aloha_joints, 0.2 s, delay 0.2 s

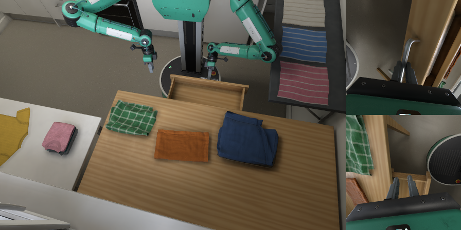R joints 97 38 -120 135 59 -68 4, 418 -130 916, 25 5 -97, -95 -17 -25, 22. L joints 40 46 -127 126 -31 -90 29, 285 207 704, 72 0 -69, 69 0 72, 12. Torso joints 670. Base. Camera 1171 292 1984, -40 -19 -90, -24 97 -9
[0.700, 0.798, -2.212, 2.193, -0.541, -1.564, 0.514, 0.11, 1.696, 0.663, -2.092, 2.360, 1.035, -1.189, 0.078, 0.20, 0.670, 0.000, 0.000, 0.000]

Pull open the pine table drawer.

[0.652, 0.813, -2.190, 2.204, -0.566, -1.568, 0.488, 0.00, 1.696, 0.663, -2.092, 2.362, 1.035, -1.190, 0.079, 0.20, 0.669, 0.000, 0.000, 0.000]
